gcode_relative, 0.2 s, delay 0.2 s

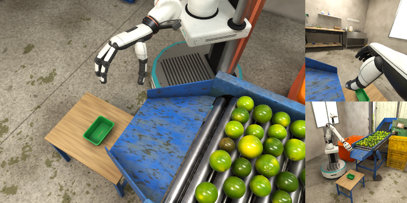R 544 445 521, 31 54 -79, 93 -1 36, 112, tips 21 0 176, 30 133 178, 6 133 178, -18 134 173, -39 133 153. Camera 572 959 1139, -14 -54 -83, -97 25 0

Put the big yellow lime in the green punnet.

G91 G1 X-32.7 Y32.9 Z16.9 A0.8 B2.2 C1.5 S112.0
